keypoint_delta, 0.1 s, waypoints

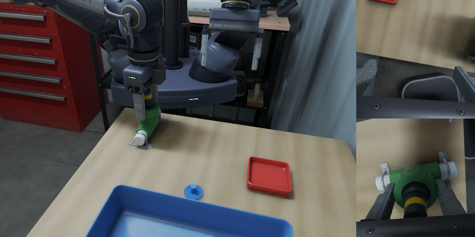R -69 360 567, 1 100 0, 36 0 93, 56. L 127 265 622, -6 93 -38, -99 0 14, 110. Camera 433, 1 57 82, 100 -2 0

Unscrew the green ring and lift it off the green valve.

R501501500556500511442500488 L500500501500500497501500499
